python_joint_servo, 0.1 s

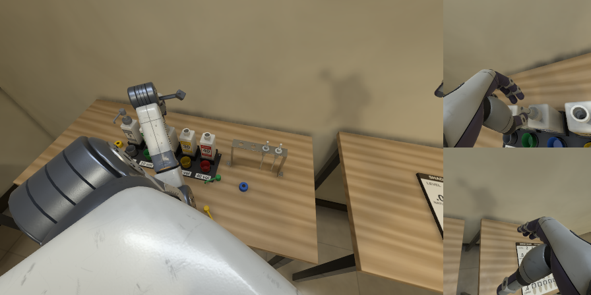R joints 104 18 -75 82 -113 94 -120, 624 -26 573, 0 0 -100, 100 0 0, 96, tips 15 -12 123, 21 106 124, 4 106 125, -13 107 122, -28 104 102. L joints 14 7 59 115 -6 -86 -7, 353 617 241, 3 7 -100, -55 -83 -8, 24, tips 15 -27 124, 24 -66 125, 6 -66 125, -10 -41 65, -21 -39 59. Torso joints 849. Base. Head 44 52. Camera 104 52 773, 44 42 -79, 69 -72 0
right.servo_j([1.811, 0.309, -1.311, 1.428, -1.972, 1.636, -2.087])
right.gripper.move(0.096)
right.move_thumb(0.015, -0.012, 0.123)
right.move_index(0.021, 0.106, 0.124)
right.move_middle(0.004, 0.106, 0.125)
right.move_ring(-0.013, 0.107, 0.122)
right.move_little(-0.028, 0.104, 0.102)
left.servo_j([0.252, 0.121, 1.027, 2.003, -0.105, -1.507, -0.130])
left.gripper.move(0.024)
left.move_thumb(0.015, -0.027, 0.124)
left.move_index(0.024, -0.066, 0.125)
left.move_middle(0.006, -0.066, 0.125)
left.move_ring(-0.010, -0.041, 0.065)
left.move_little(-0.021, -0.039, 0.059)
torso.move(0.849)
base.move(0.000, 0.000, 0.000)
head.move(0.766, 0.911)

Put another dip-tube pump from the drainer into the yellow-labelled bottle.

right.servo_j([1.810, 0.311, -1.311, 1.429, -1.972, 1.635, -2.087])
left.servo_j([0.260, 0.099, 0.947, 2.064, -0.156, -1.564, -0.077])
left.move_middle(0.005, -0.067, 0.125)
left.move_ring(-0.010, -0.040, 0.065)
